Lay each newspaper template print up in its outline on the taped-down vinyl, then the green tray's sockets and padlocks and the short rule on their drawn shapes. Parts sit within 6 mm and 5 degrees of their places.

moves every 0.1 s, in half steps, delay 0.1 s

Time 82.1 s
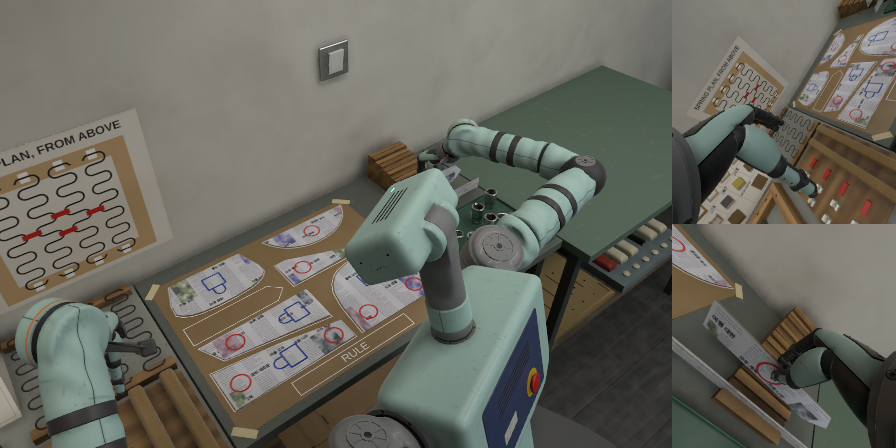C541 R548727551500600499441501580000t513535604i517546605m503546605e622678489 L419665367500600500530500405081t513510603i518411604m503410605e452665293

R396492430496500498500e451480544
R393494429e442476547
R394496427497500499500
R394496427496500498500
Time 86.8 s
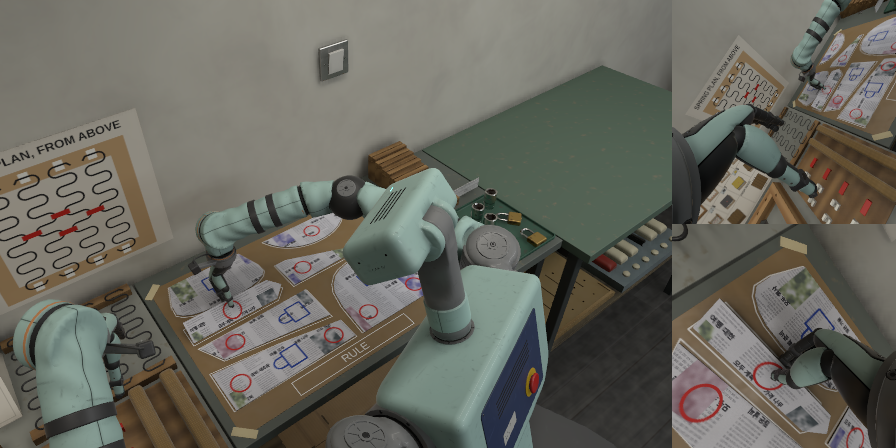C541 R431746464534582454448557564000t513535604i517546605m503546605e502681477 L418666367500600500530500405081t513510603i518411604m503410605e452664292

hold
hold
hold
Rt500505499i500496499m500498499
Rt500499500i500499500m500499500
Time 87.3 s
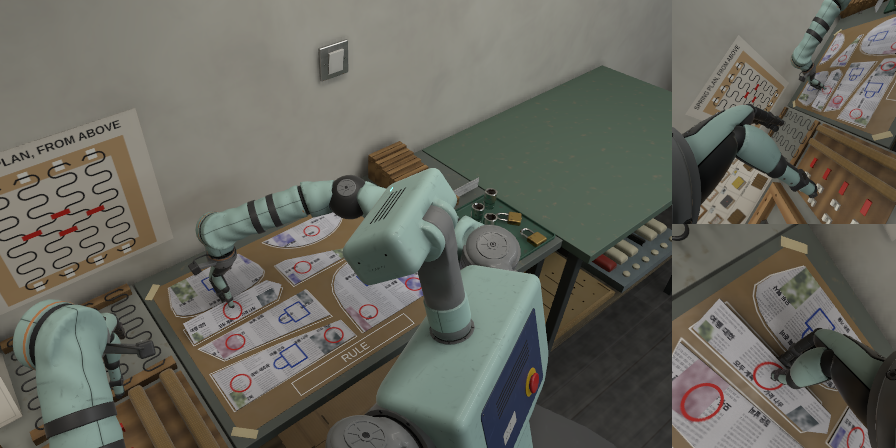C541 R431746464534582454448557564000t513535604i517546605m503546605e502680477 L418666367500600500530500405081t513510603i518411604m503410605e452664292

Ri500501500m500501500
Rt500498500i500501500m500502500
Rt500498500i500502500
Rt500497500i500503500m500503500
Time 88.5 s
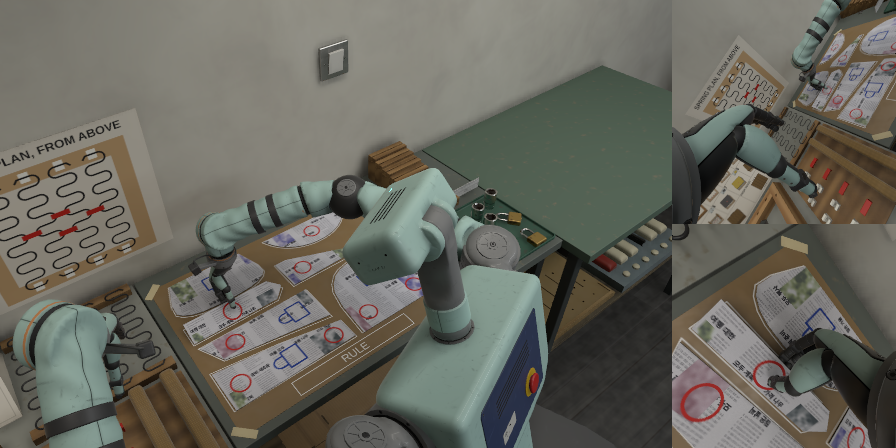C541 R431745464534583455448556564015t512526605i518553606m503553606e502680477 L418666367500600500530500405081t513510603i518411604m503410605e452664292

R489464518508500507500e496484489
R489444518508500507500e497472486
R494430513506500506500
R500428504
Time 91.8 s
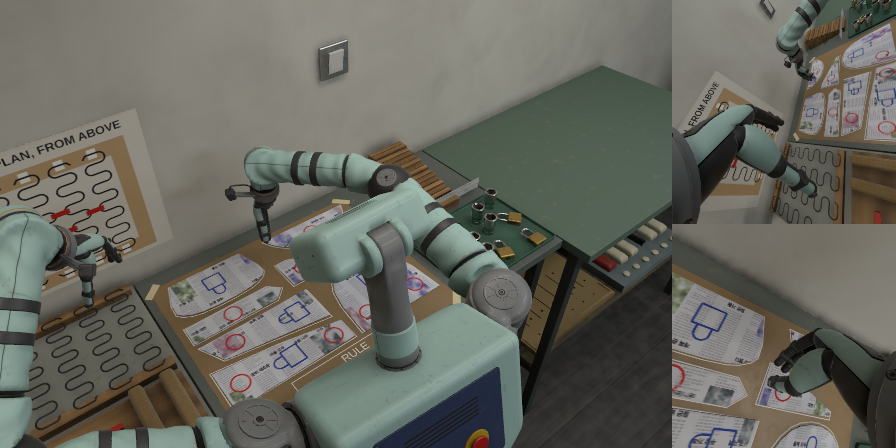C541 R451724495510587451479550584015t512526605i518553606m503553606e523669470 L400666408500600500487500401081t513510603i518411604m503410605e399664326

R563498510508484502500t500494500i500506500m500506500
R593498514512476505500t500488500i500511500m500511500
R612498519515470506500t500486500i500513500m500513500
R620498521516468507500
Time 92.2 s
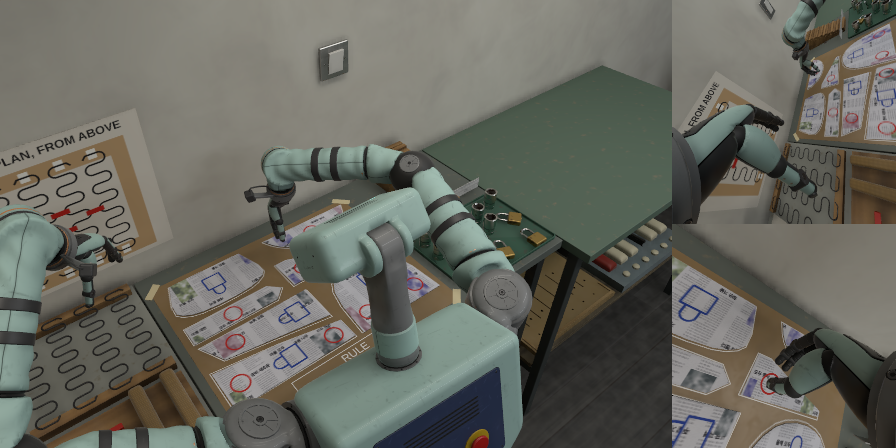C541 R466724498514591460466542584030t512518605i518561606m503561606e545663479 L400666408500600500487500401081t513510603i518411604m503410605e399664326

R622500520516468507500
R622500520516468507500
R622500520514468508500e630510498
R623498522514468508500e629512484
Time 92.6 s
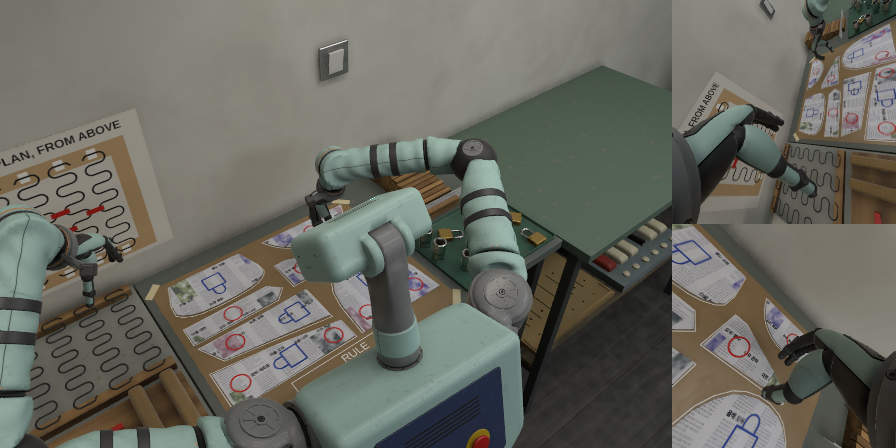C541 R489725503515595474446530579043t512511605i518567606m503567606e568663481 L400666408500600500487500401081t513510603i518411604m503410605e399664326

R623500522512468509500e627516472
R623502522510468510500
R623500522511468512500
R623500522511468512500
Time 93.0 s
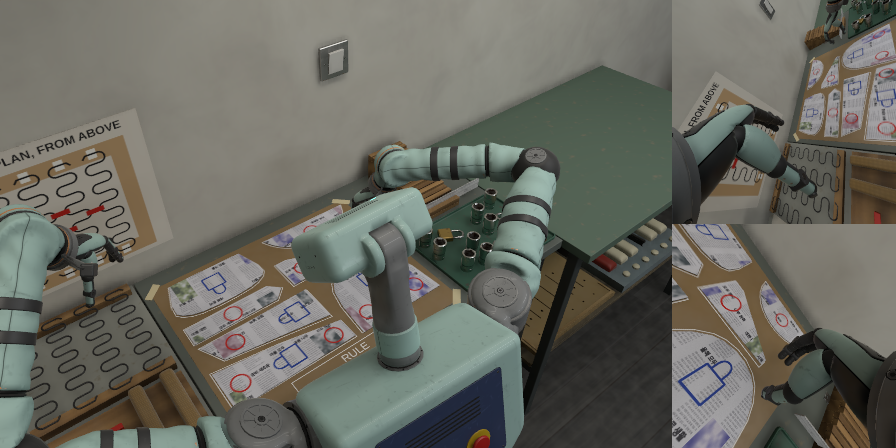C541 R515725508512598487426517565044t512511605i518567606m503567606e597666475 L400666408500600500487500401081t513510603i518411604m503410605e399664326

R620500521510468513500
R608502519509472511500
R588506517508478509500
R559516510504486507500
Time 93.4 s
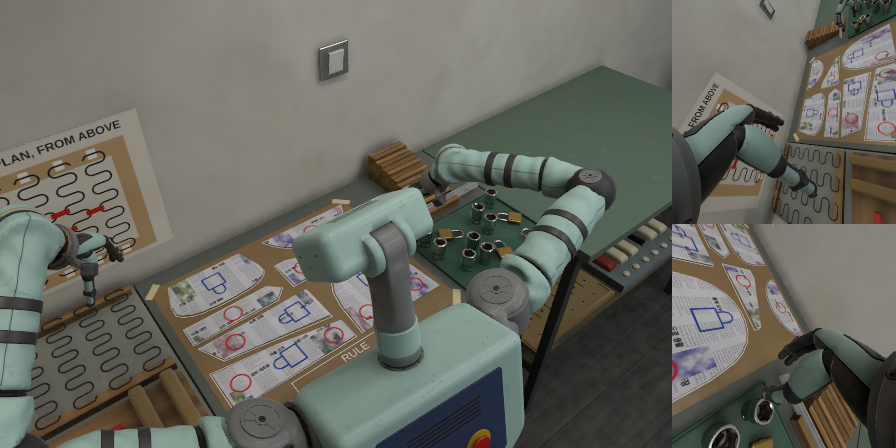C541 R541726513504600498412504547044t512511605i518567606m503567606e618669461 L400666408500600500487500401081t513510603i518411604m503410605e399664326

R533526506502492503500
R515524503501496502500
R506516499500498500500
hold
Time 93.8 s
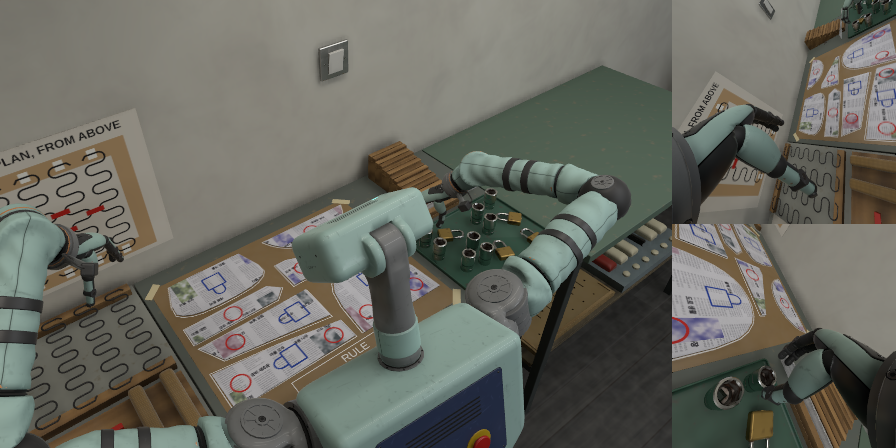C541 R549731515500600500409500540044t512511605i518567606m503567606e621670457 L400666408500600500487500401081t513510603i518411604m503410605e399664326

R501498497
hold
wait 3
R499498498
R496498498
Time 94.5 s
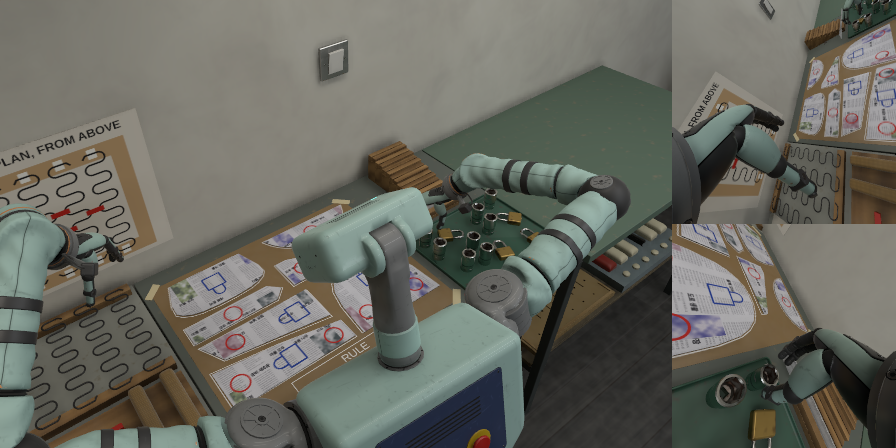C541 R549732515500600500408500540044t512511605i518567606m503567606e621670457 L400666408500600500487500401081t513510603i518411604m503410605e399664326

R498496497
hold
hold
hold
R500514500t501507500i500495500m500494500
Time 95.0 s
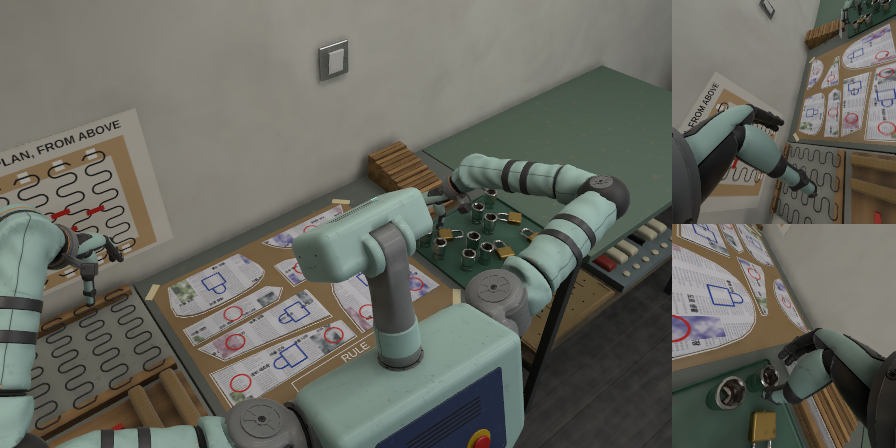C541 R549732515500600500408500540044t512511605i518567606m503567606e621670457 L400666408500600500487500401081t513510603i518411604m503410605e399664326

R499530498
R501532497i500494500m500494500
R501526497t500505500i500494500m500494500
R502516499t500504500i500493500m500494500
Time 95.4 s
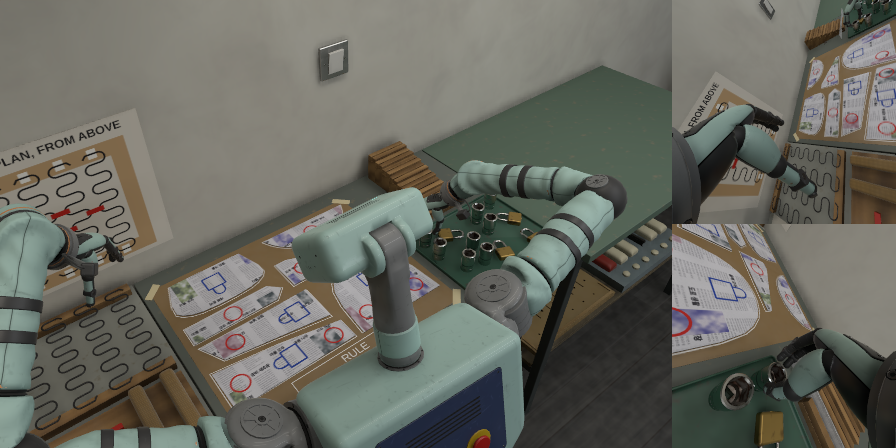C541 R549738515500600500408500540033t513517605i518562606m503562606e620670459 L400666408500600500487500401081t513510603i518411604m503410605e399664326

R502508499t500504500i500493500m500496500
Rt500503499i500497499m500498499
Rt500510498i499494498m500497498
Rt501517496i499491497m500495498
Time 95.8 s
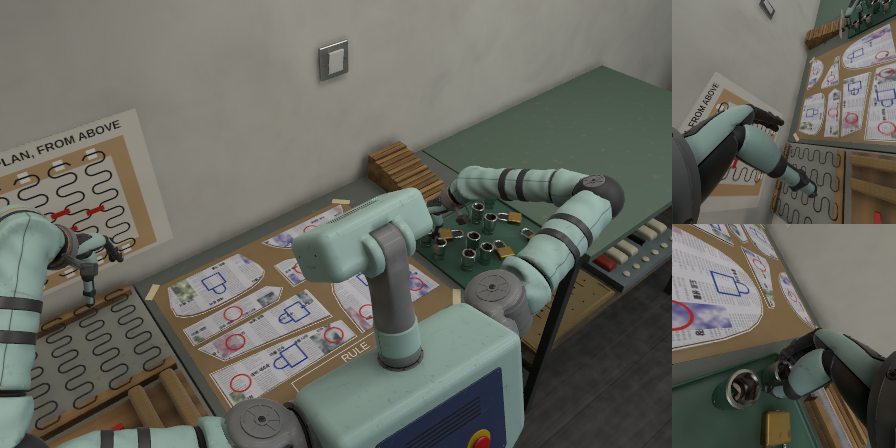C541 R549741515500600500408500540027t513518605i518557606m503558606e620671459 L400666408500600500487500401081t513510603i518411604m503410605e399664326

Rt501517496i499490497
Rt501517495i500489497m501493498
Rt501514496i500491497m501494498
R501492497t500512497i500493498
R501466497
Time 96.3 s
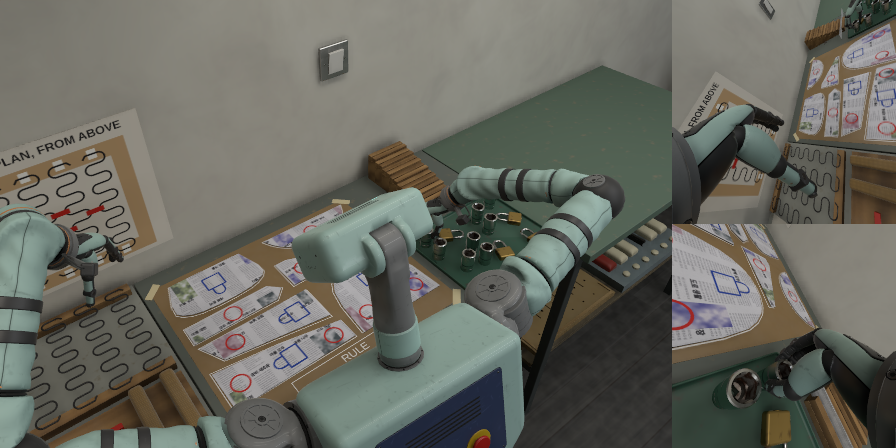C541 R549741515500600500408500540025t513519604i518557605m503558605e620671459 L400666408500600500487500401081t513510603i518411604m503410605e399664326

R498434497m500495499
R484412484
R463406468t501513497i499492498
R437436446t501515497i499491498m500494498
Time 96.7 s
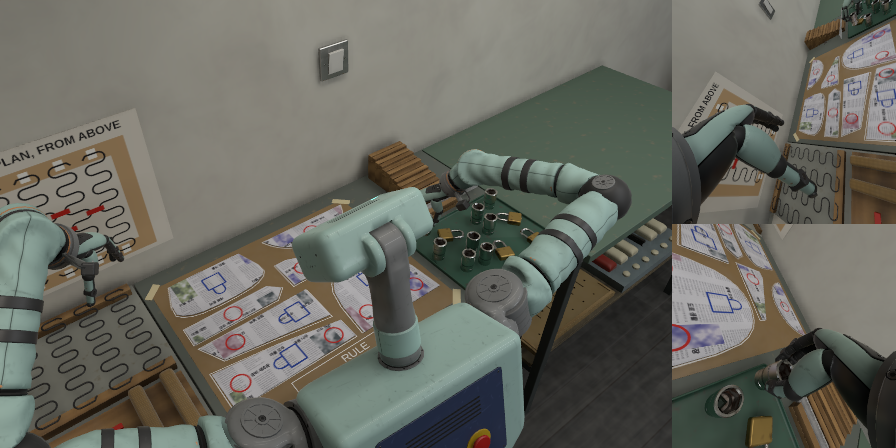C541 R545724512500600500408500540026t513519604i518557605m503558606e622669456 L400666408500600500487500401081t513510603i518411604m503410605e399664326

R415476427t502516496i499490498m500493498
R404496419t502517495i499490497
R402498416t502517496e455492542
R403496415e443490549
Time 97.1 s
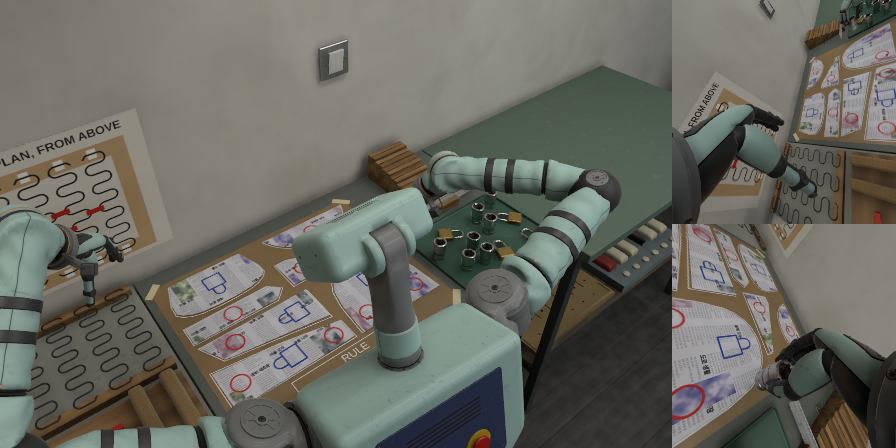C541 R524722495501600500408500540025t513520604i518557605m503558606e615668463 L400666408500600500487500401081t513510603i518411604m503410605e399664326

R403496415
R405500414
R408498414
R408496412e390484546
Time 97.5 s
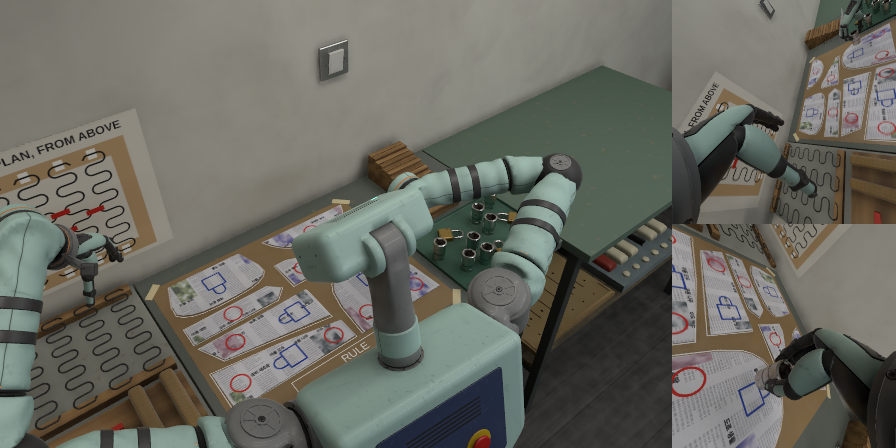C541 R506722479501600500408501540025t513520604i518556605m503558606e603667472 L400666408500600500487500401081t513510603i518411604m503410605e399664326

R409498409
R412498410
R414496409
R414496406
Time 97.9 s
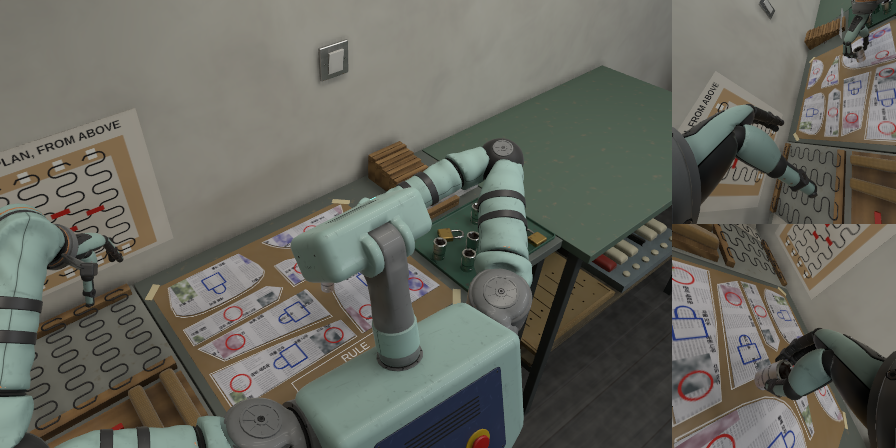C541 R485722459501600500408501540025t513520605i518557605m503558606e577663480 L400666408500600500487500401081t513510603i518411604m503410605e399664326

R414498406
R415498408
R417498407
R417498407t500516495m501493497
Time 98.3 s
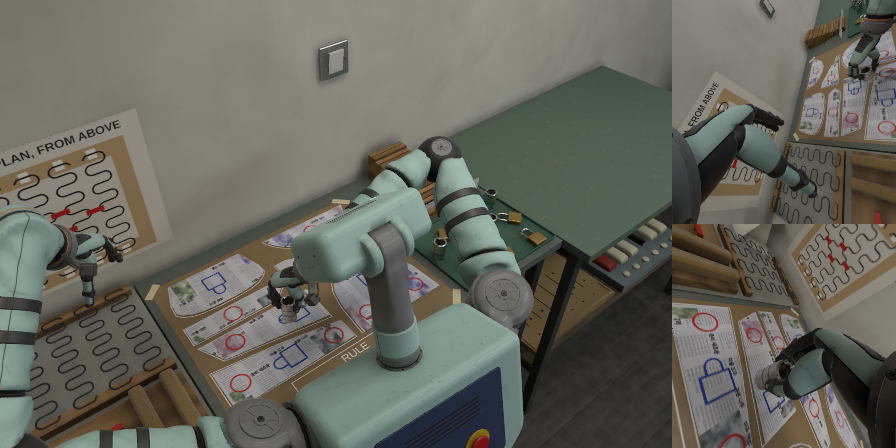C541 R466722438501600500408501540025t514520605i518557605m503558606e546659477 L400666408500600500487500401081t513510603i518411604m503410605e399664326

R420500407
R424508414
R433520426
R456540451
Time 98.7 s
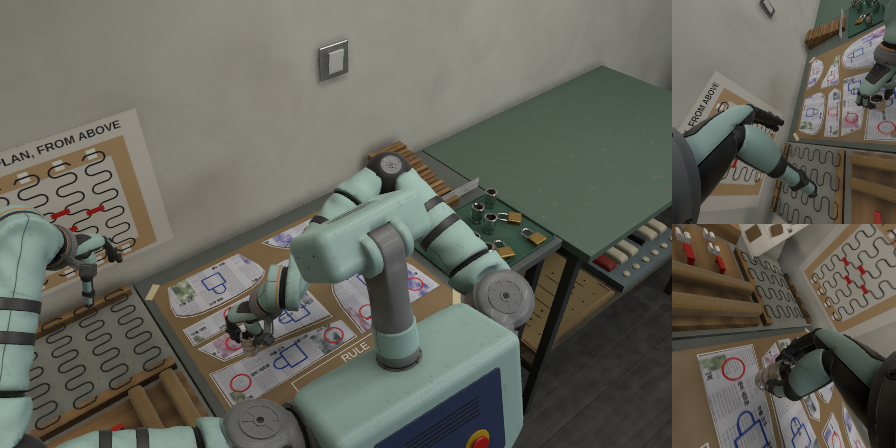C541 R448725419501600501408501540025t513520604i518556605m503558605e521657463 L400666408500600500487500401081t513510603i518411604m503410605e399664326

R480556477
R494556494
R502548499
R503532501e491524500
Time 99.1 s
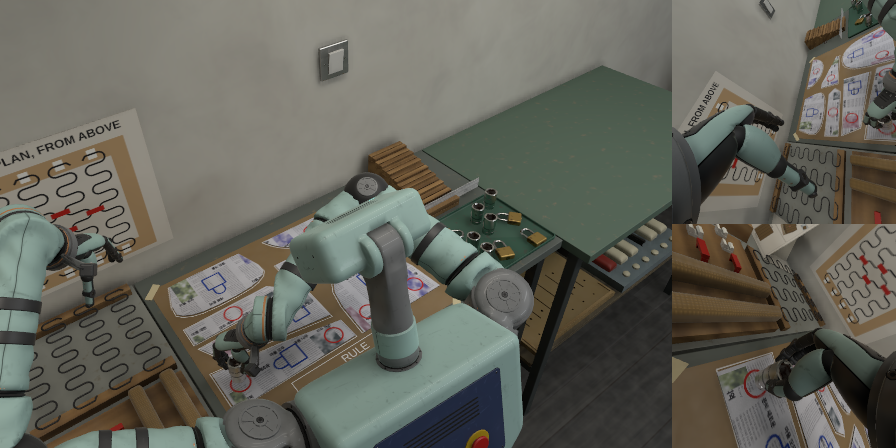C541 R443738413500600500408500540025t513520604i518556605m503558605e510667457 L400666408500600500487500401081t513510603i518411604m503410605e399664326

R503516501e496512500
R503506501
hold
hold
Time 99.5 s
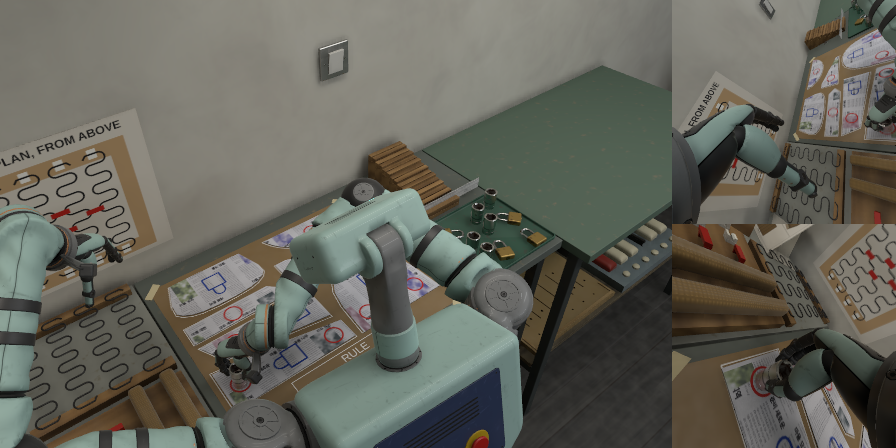C541 R443741413500600500408500540025t513520604i518556605m503558605e509668457 L400666408500600500487500401081t513510603i518411604m503410605e399665326

hold
Rt500509498i499495499m501496499
Rt499500500i500499500m500499500
Rt500499500i500501500m500501500
Rt500499500i500502500m500502500
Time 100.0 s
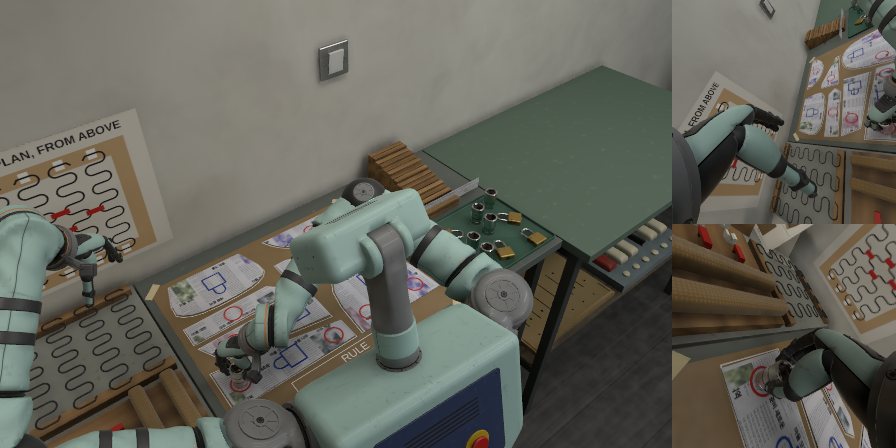C541 R443741414500600500408500540028t513517604i518557605m503559605e509668457 L400666408500600500487500401081t513510603i518411604m503410605e399665326

Rt500499500i500502500m500503500
Rt500498500i500503500m500503500
Rt500492500i500508500m500508500
Rt500493500i500508500
Rt500496500
hold
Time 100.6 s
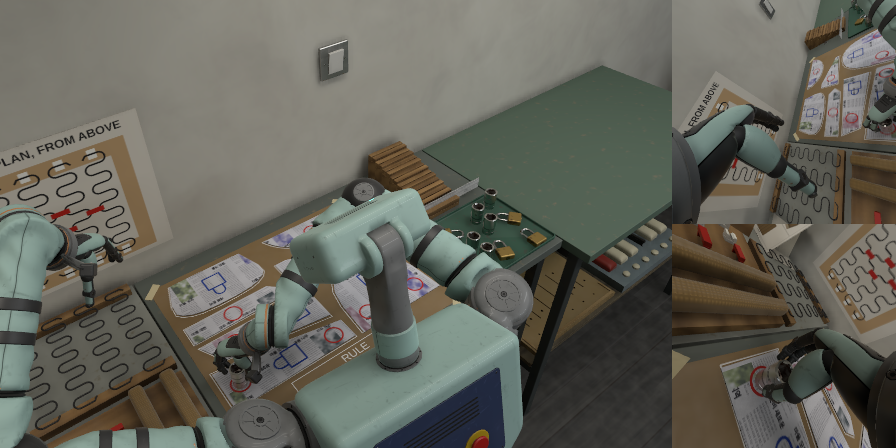C541 R443741414500600500408500540042t513511604i518565605m503566606e509668457 L400666408500600500487500401081t513510603i518411604m503410605e399665326

hold
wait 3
R503482498
R503452498
R517434513
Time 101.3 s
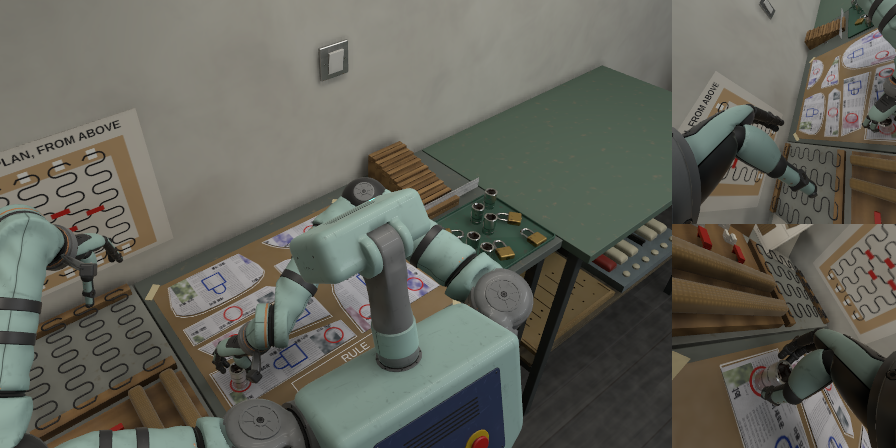C541 R443739414500600500408500540045t513511604i518567605m503568606e510667457 L400666408500600500487500401081t513510603i518411604m503410605e399665326

R540432542
R563450566
R577476583
R585494592
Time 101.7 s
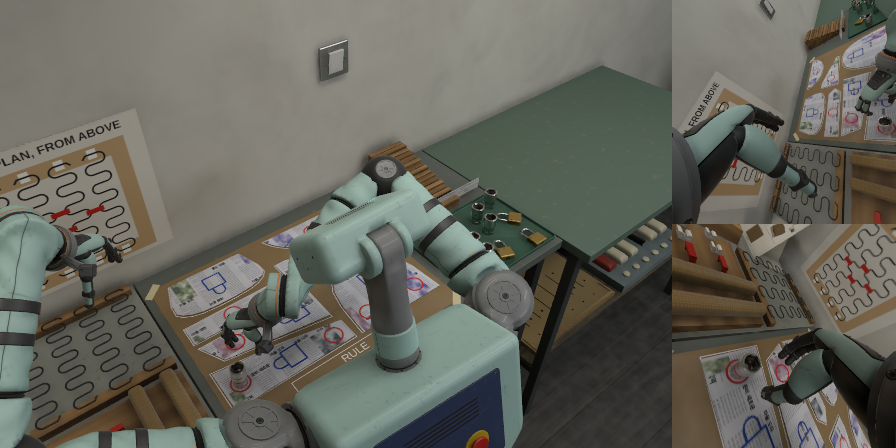C541 R450727422500600500408500540045t513511604i518567605m503568606e521659464 L400666408500600500487500401081t513510603i518411604m503410605e399665326

R586498591
R586498591
R586498591
R586500591
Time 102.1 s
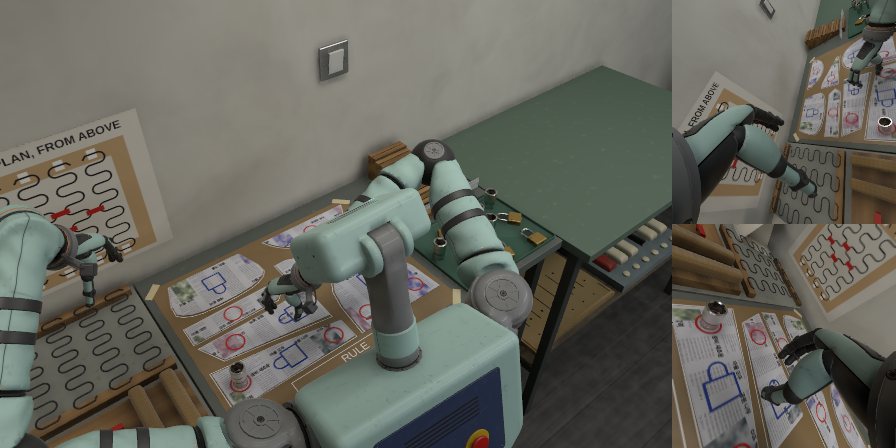C541 R471726445499600500408499540045t513511604i518567605m503568606e554662480 L400666408500600500487500401081t513510603i518411604m503410605e399665326

R589500592
R591500591
R590500589e626514484
R592498586e618508470
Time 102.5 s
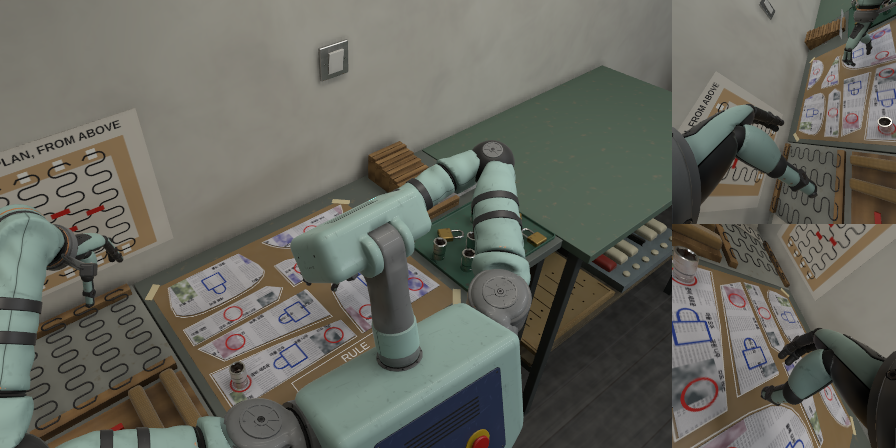C541 R487726462499600500408499540045t513511604i518567605m503568606e577665481 L400666408500600500487500401081t513510603i518411604m503410605e399665326

R596498579
R600498572
R606498566
R610498560
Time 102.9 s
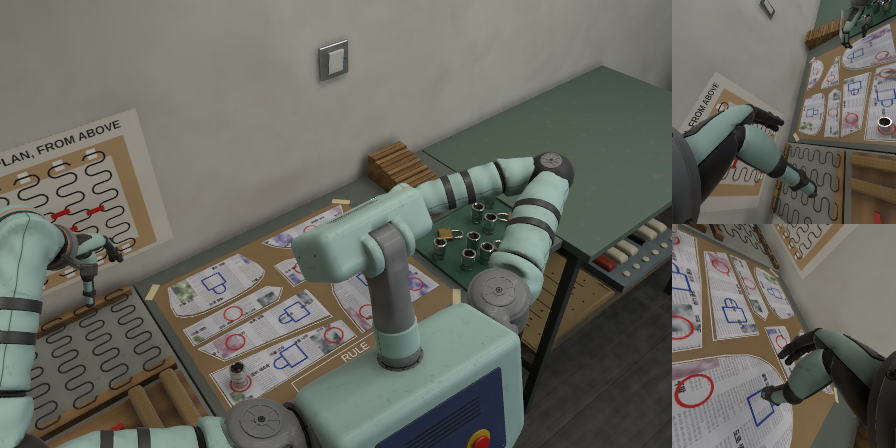C541 R508726480499600500408499540045t513511604i518567605m503568606e603667472 L400666408500600500487500401081t513510603i518411604m503410605e399664326

R612498556
R611498554
R612498551
R606498548
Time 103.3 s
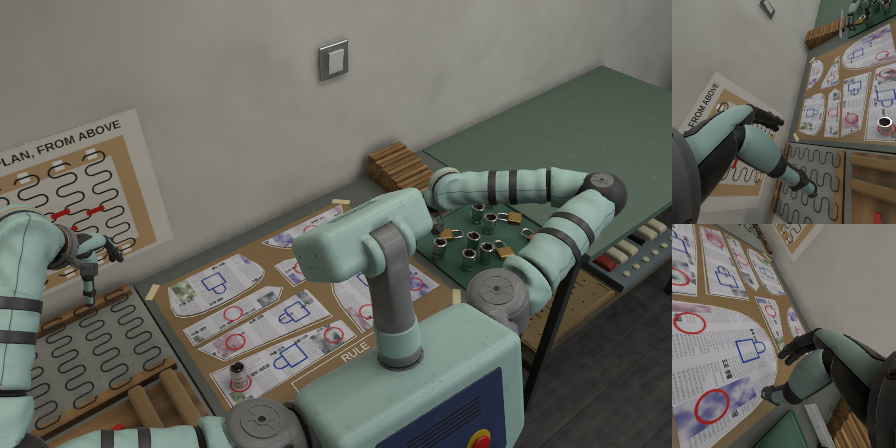C541 R533726493499600500408499540045t513511604i518567605m503568606e621669456 L400666408500600500487500401081t513510603i518411604m503410605e399664326

R593500542
R571508531
R545520518e508510493
R524524510
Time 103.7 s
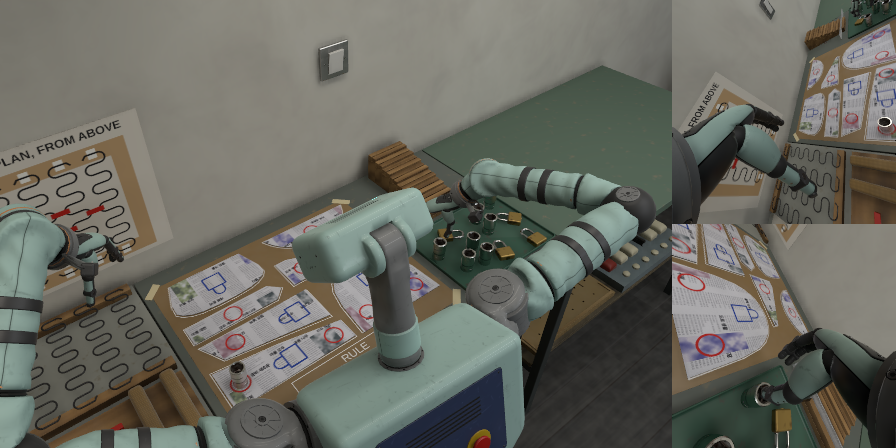C541 R553727502499600500408499540045t513511604i518567605m503568606e628669446 L400666408500600500487500401081t513510603i518411604m503410605e399664326

R509520504
R502512499
R501502497
hold
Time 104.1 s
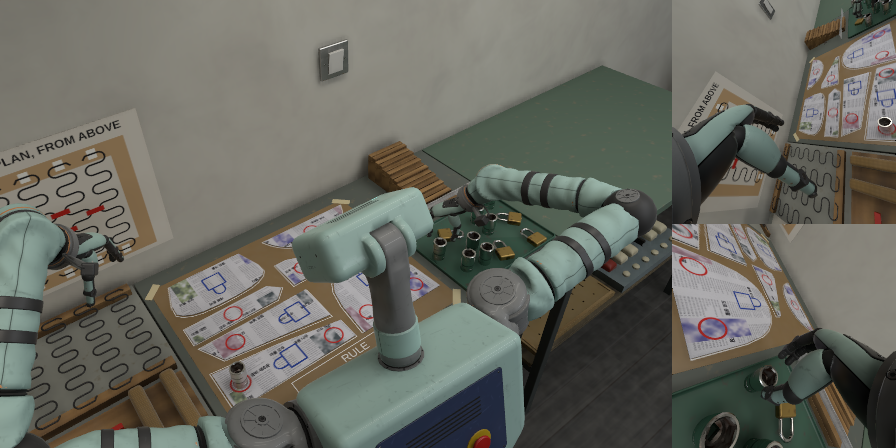C541 R556732504500600500408500540045t513511604i518567605m503568606e629670446 L400666408500600500487500401081t513510603i518411604m503410605e399664326

hold
hold
R499514498t500506500i499495500m500495500
R501530497
R501530497i500495500m500495500
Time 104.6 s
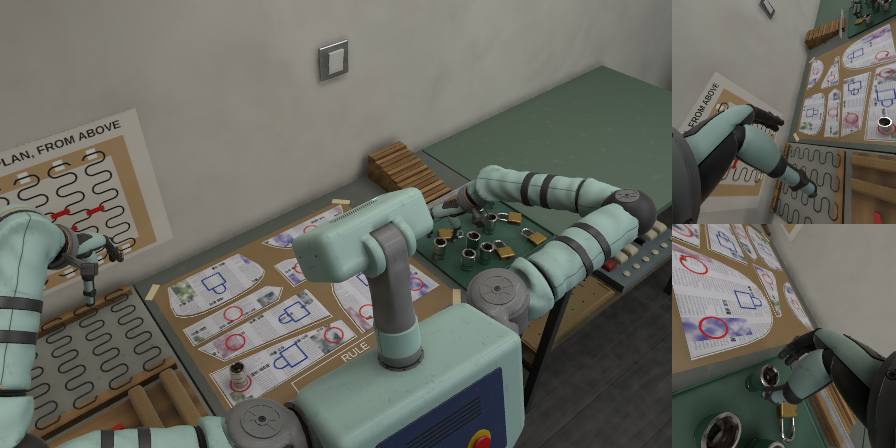C541 R556735504500600500408500540040t513513604i518565605m503566606e628670447 L400666408500600500487500401081t513510603i518411604m503410605e399664326

R501526497t500504500i500495500m500494500
R501518497t500504500i500495500m500494500
R502508499t500504500i500495500m500494500
R502502499t500499500i500499500m500499500
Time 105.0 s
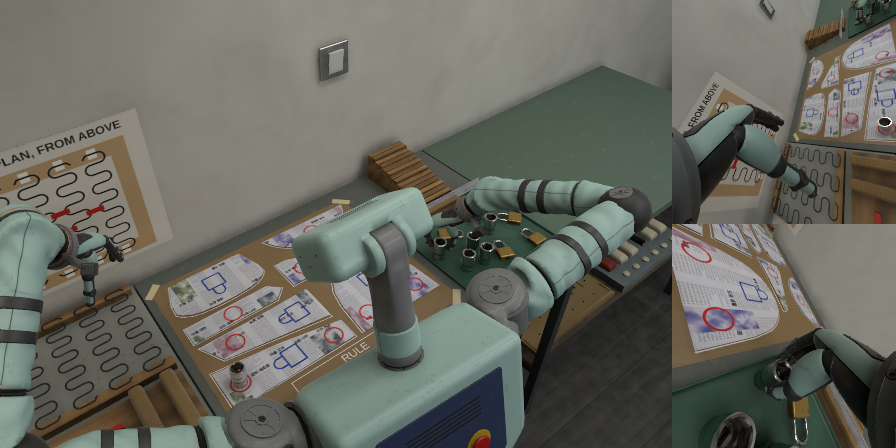C541 R556740504500600500408500540030t513517605i518560605m503560606e627670449 L400666408500600500487500401081t513510603i518411604m503410605e399664326

Rt500506499i500496499m500498499
Rt501513497i500493498m501496498
Rt501517496i500490497m501495498
hold
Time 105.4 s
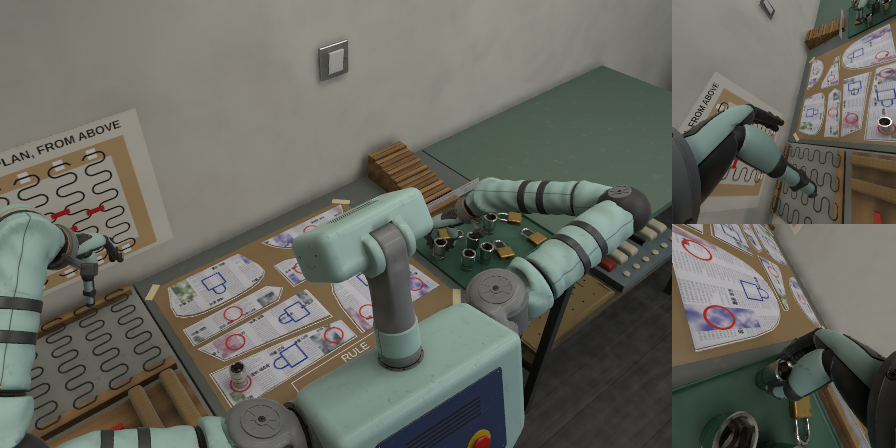C541 R556741504500600500408500540027t513519604i518558605m503558605e627670449 L400666408500600500487500401081t513510603i518411604m503410605e399664326

Rt501516496i499490497m500494498
R501492497t501511498i499494499m500496499
R499466498
R493436495
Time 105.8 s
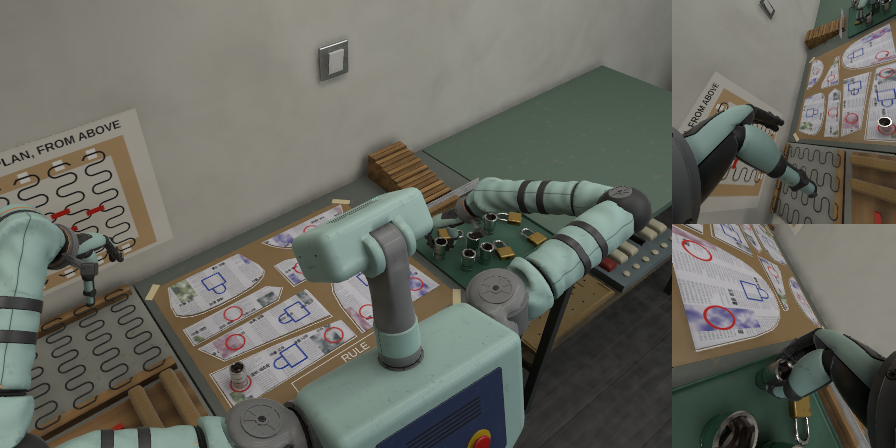C541 R556738504500600500408500540027t513519604i518558605m503558605e628670448 L400666408500600500487500401081t513510603i518411604m503410605e399664326

R468418479
R438416464t501513497i499491498m500495498
R412446451t501515496m500494498
R397478444t501516496i499490497
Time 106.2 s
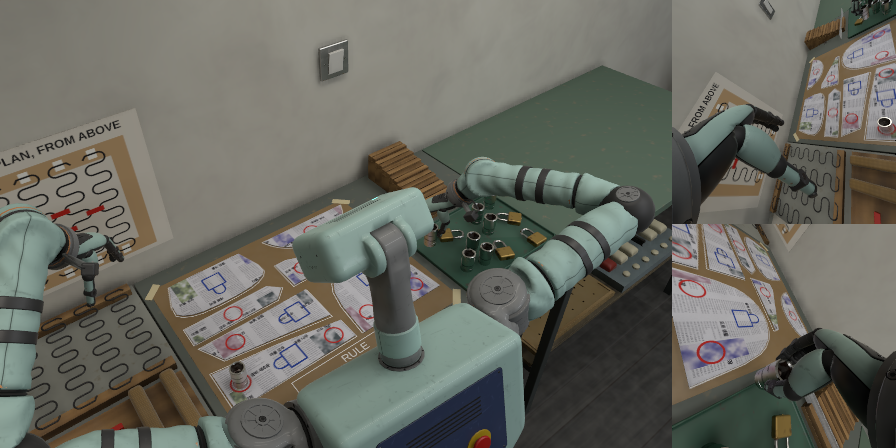C541 R546724498500600500408500540027t513519604i518558605m503558605e628669447 L400665408500600500487500401081t513510603i518411604m503410605e399664326

R390494440
R389496439
R389496439
R388496437e405488575
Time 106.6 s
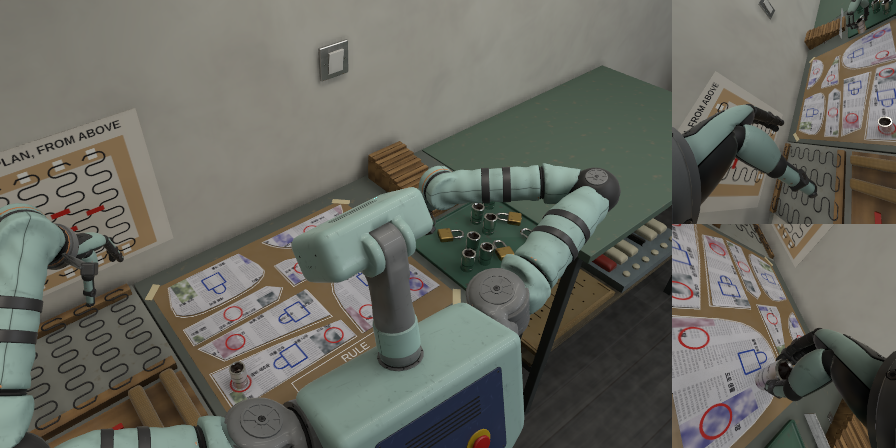C541 R522723486501600500408501540026t513519604i518558605m503558605e617668461 L400666408500600500487500401081t513510603i518411604m503410605e399664326

R388496437
R389496439
R389498439
R389496439
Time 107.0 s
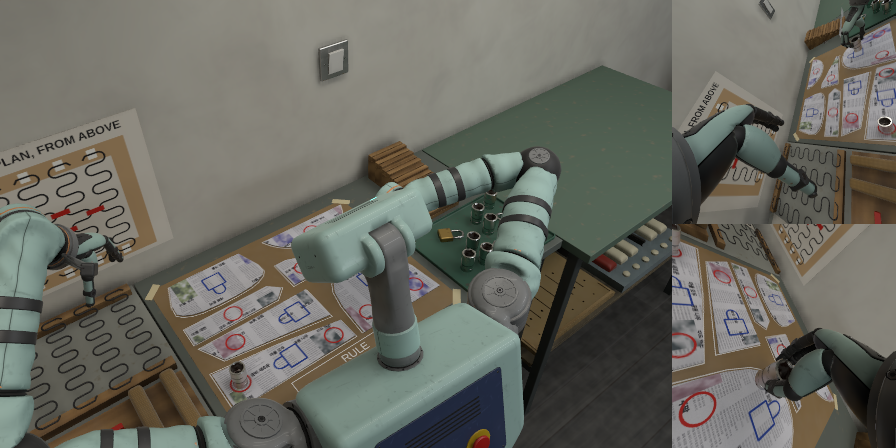C541 R497723472501600500408501540026t513519604i518558605m503558605e594665476 L400666408500600500487500401081t513510603i518411604m503410605e399664326

R391498438
R391498438e361488506
R391496438
R389496439
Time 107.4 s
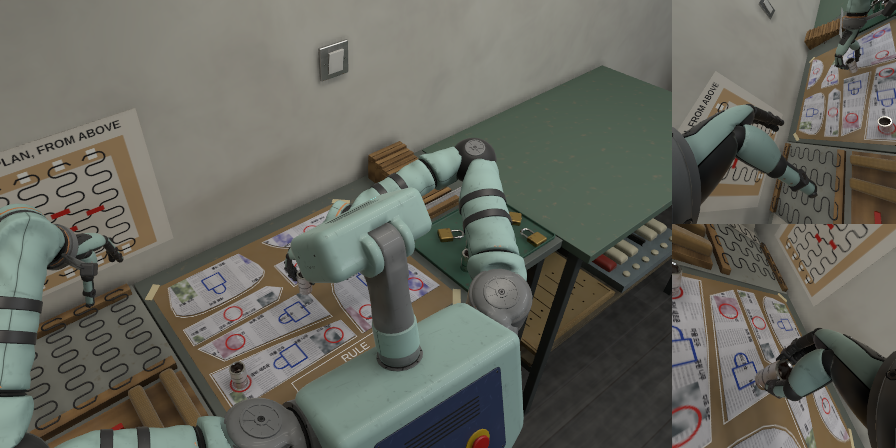C541 R472723459501600500408501540026t513519604i518558605m503558605e564663481 L400666408500600500487500401081t513510603i518411604m503410605e399664326

R390496440
R393498441
R402510445
R414522454
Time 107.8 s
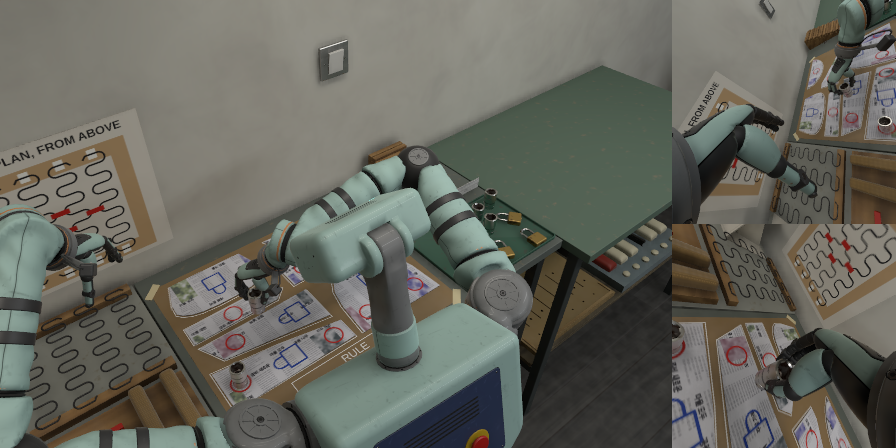C541 R448723446501600500408501540026t513519604i518558605m503558605e535662475 L400666408500600500487500401081t513510603i518411604m503410605e399664326

R444542470
R473560485
R494558497
R501548502
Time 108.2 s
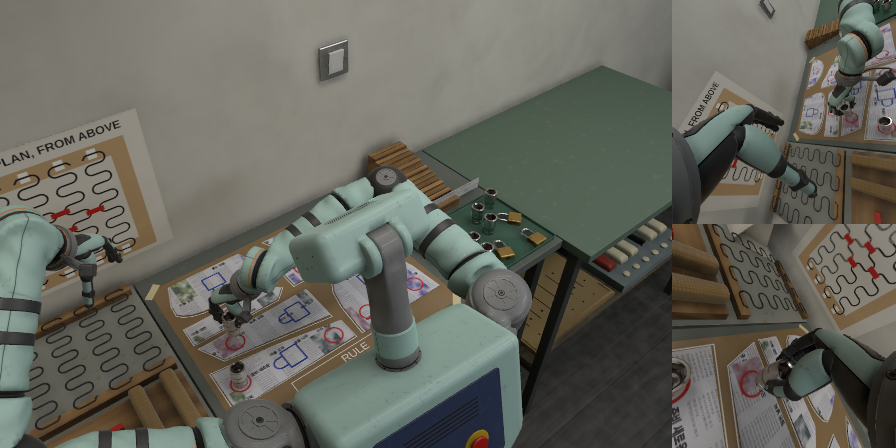C541 R436735440500600500408501540026t513519604i518558605m503558605e520671468 L400666408500600500487500401081t513510603i518411604m503410605e399665326

R504534502
R503518501
hold
hold
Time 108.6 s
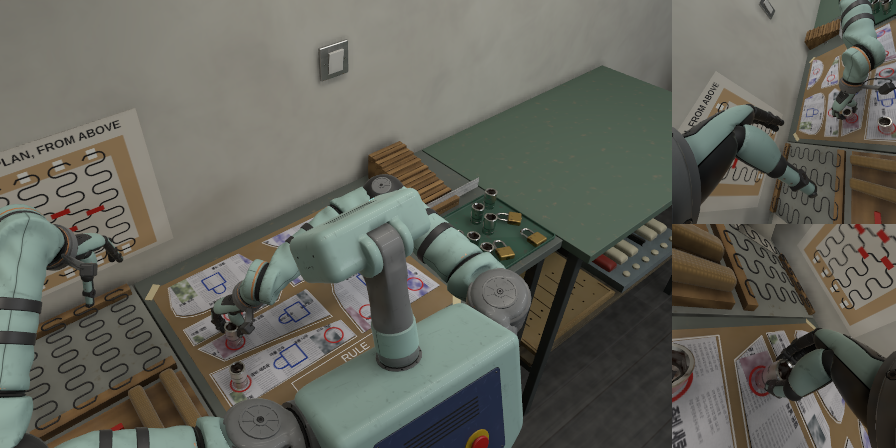C541 R436741440500600500408500540026t513519604i518558605m503558605e519675469 L400666408500600500487500401081t513510603i518411604m503410605e399664326

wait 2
R504498500
R505498502
hold
R504496500
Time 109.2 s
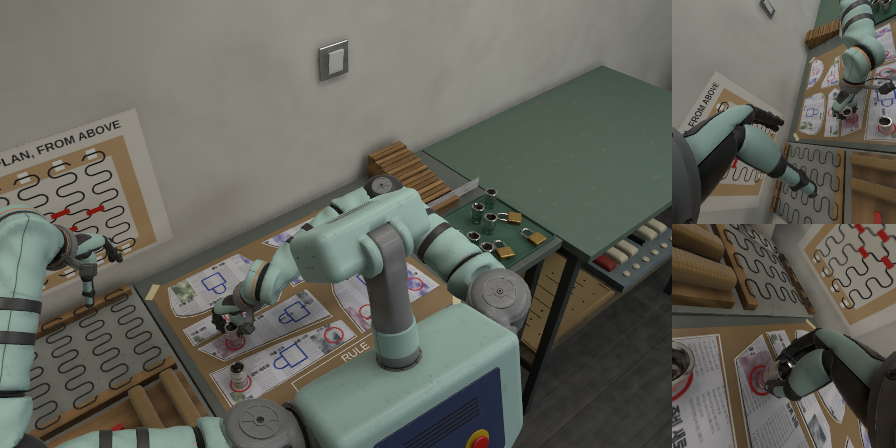C541 R437741440500600500408500540026t513519604i518558605m503558605e519675469 L400666408500600500487500401081t513510603i518411604m503410605e399664326

hold
Rt500516496
Rt500512497i500493498m501495499
Rt500504500i500497500m500498500
R502498499t500499500i500501500m500501500
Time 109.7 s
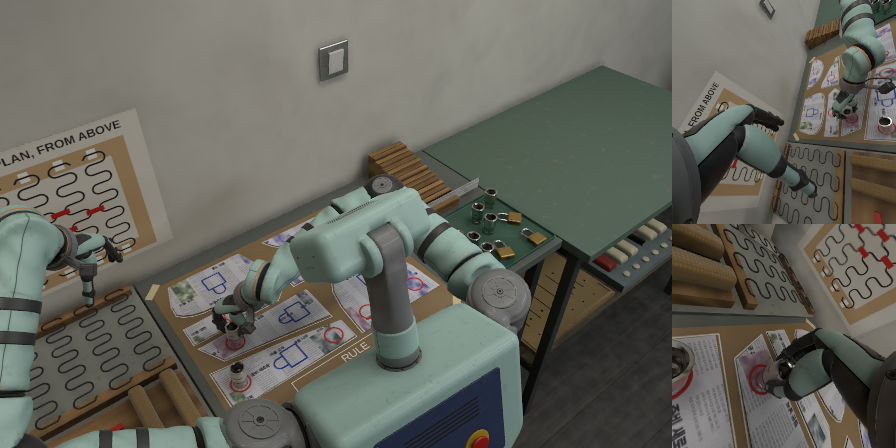C541 R437741440500600500408500540026t513519604i518558605m503558605e519675469 L400666408500600500487500401081t513510603i518411604m503410605e399665326

Rt500499500i500501500
Rt501499500i500502500m500502500
Rt501498500i500502500m500503500
Rt500495500i500506500m500507500
Rt500494500i500507500m500507500
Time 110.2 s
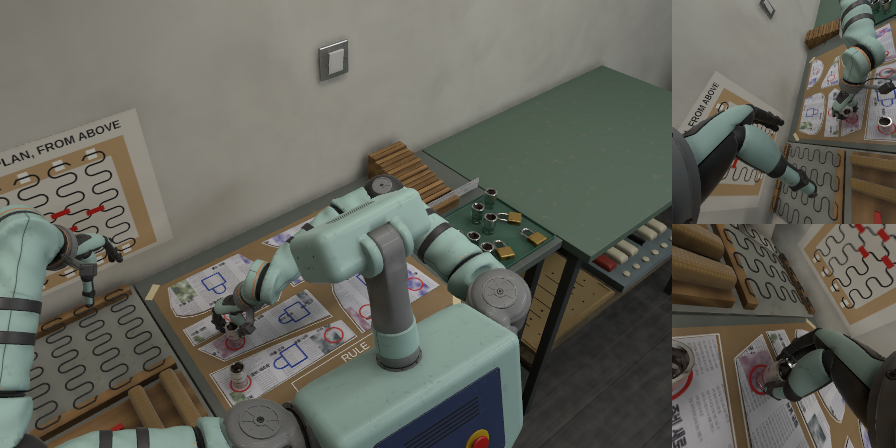C541 R437741440500600500408500540032t513516605i518561605m503561606e519675469 L400666408500600500487500401081t513510603i518411604m503410605e399665326

hold
Rt500498500i500503500
Rm501501500
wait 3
R504492500
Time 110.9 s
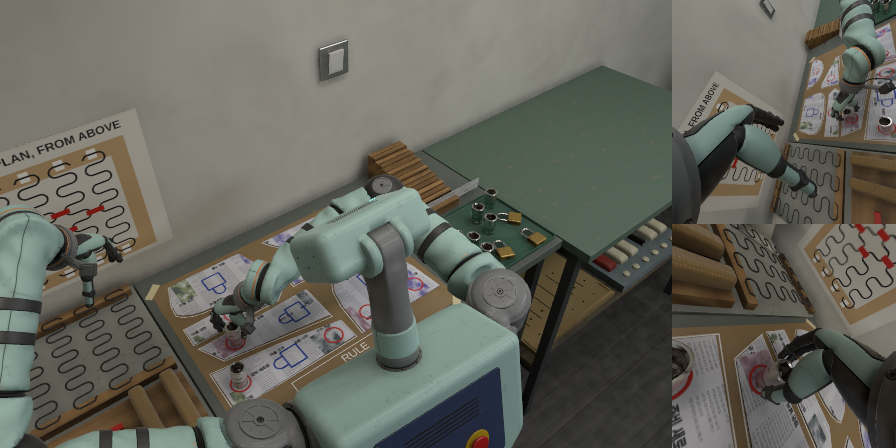C541 R437741440500600500408500540044t513511605i518567605m504568606e519675469 L400666408500600500487500401081t513510603i518411604m503410605e399665326

R504466500
R508438502e509460495
R536430514
R570438529
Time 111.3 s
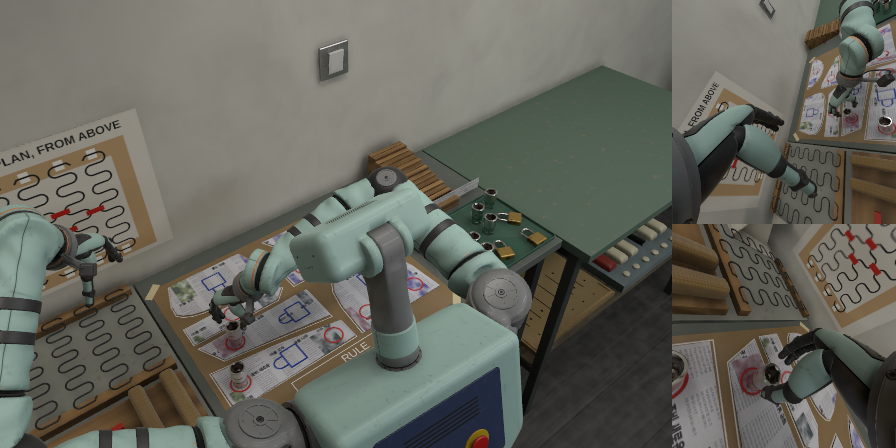C541 R438732441500600500408500540044t513511605i518567605m504568606e521670469 L400666408500600500487500401081t513510603i518411604m503410605e399664326

R595464545
R608488553
R613496558
R614498559
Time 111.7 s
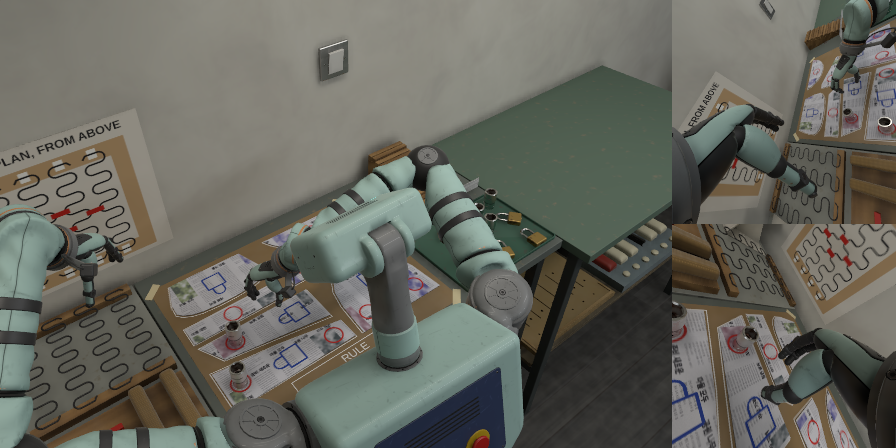C541 R459726451499600500408499540044t513511605i518567605m504568606e541664477 L400666408500600500487500401081t513510603i518411604m503410605e399664326

R612500560
R612498563
R610498564
R609500567e628504478
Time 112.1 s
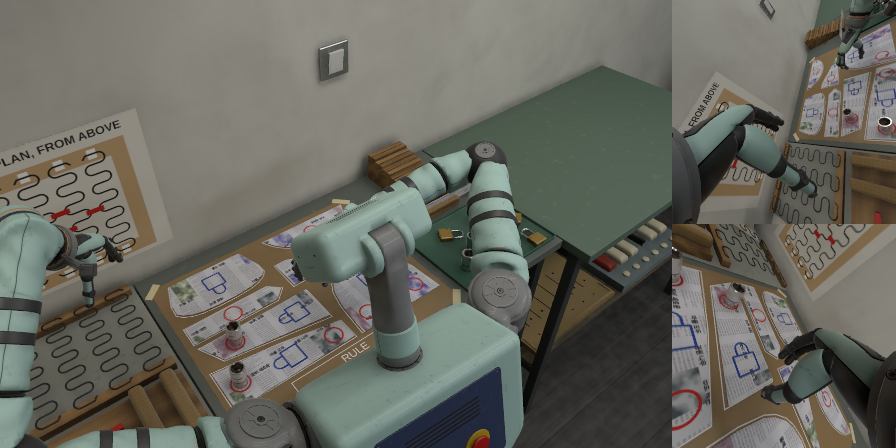C541 R483726465499600500408499540044t513511605i518567605m504568606e570665482 L400666408500600500487500401081t513510603i518411604m503410605e399664326

R609500567
R608498565
R611498559
R616498554
